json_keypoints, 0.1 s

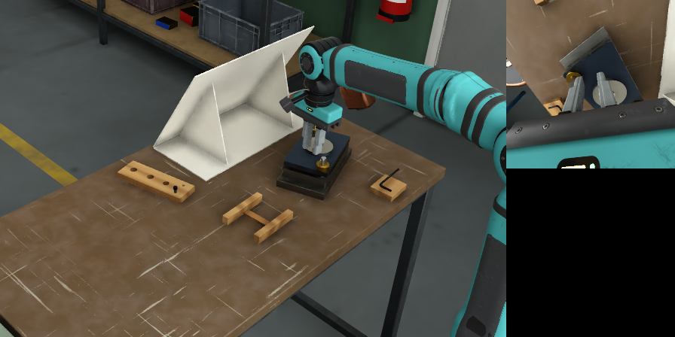R 571 -212 931, 0 0 -100, 98 -21 0, 23. Camera -39 1036 1831, 43 -70 -58, -83 -56 6
{"arm": {"points": [571.2, -211.9, 1050.5, 550.3, -207.7, 930.5, 592.0, -216.6, 930.5]}}

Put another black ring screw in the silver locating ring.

{"arm": {"points": [560.9, -173.4, 1051.8, 539.5, -173.6, 931.8, 582.1, -173.6, 931.8]}}
